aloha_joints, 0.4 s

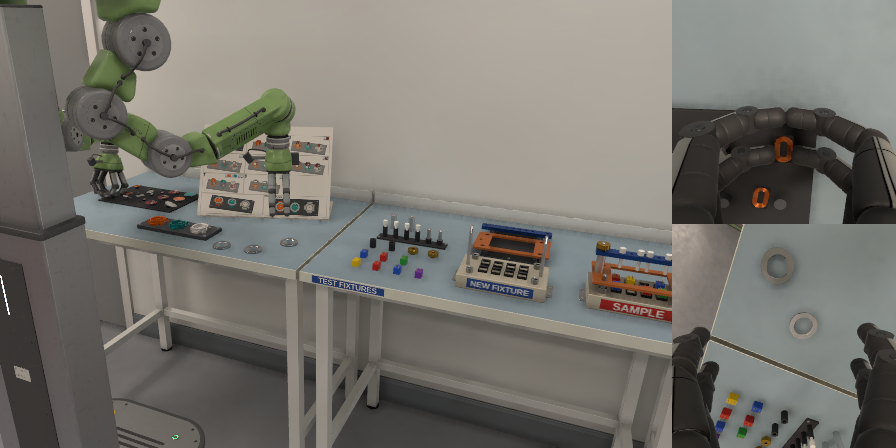R joints 30 -36 76 71 123 145 65, 372 -366 135, 0 0 -100, 89 46 0, 126, tips 18 -74 147, 18 74 147, -18 74 147, -18 -74 147. L joints 19 19 19 54 128 131 23, 496 361 15, -21 0 -98, -1 100 0, 0, tips 19 8 131, 18 -6 131, -18 -14 130, -18 14 130. Torso joints 765. Base. Camera -878 -1041 612, 87 35 -36, 38 -92 1
[0.335, 0.339, 0.336, 0.940, 2.235, 2.290, 0.403, 0.00, 0.019, 0.008, 0.131, 0.018, -0.006, 0.131, -0.018, -0.014, 0.130, -0.018, 0.014, 0.130, 0.527, -0.625, 1.329, 1.240, 2.140, 2.523, 1.129, 1.00, 0.018, -0.074, 0.147, 0.018, 0.074, 0.147, -0.018, 0.074, 0.147, -0.018, -0.074, 0.147, 0.765, 0.000, 0.000, 0.000]

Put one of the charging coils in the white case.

[0.334, 0.326, 0.361, 0.947, 2.213, 2.324, 0.380, 0.00, 0.019, 0.006, 0.129, 0.018, -0.001, 0.129, -0.018, -0.009, 0.129, -0.018, 0.009, 0.129, 0.527, -0.625, 1.328, 1.240, 2.140, 2.523, 1.130, 1.00, 0.018, -0.074, 0.147, 0.018, 0.074, 0.147, -0.018, 0.074, 0.147, -0.018, -0.074, 0.147, 0.765, 0.000, 0.000, 0.000]
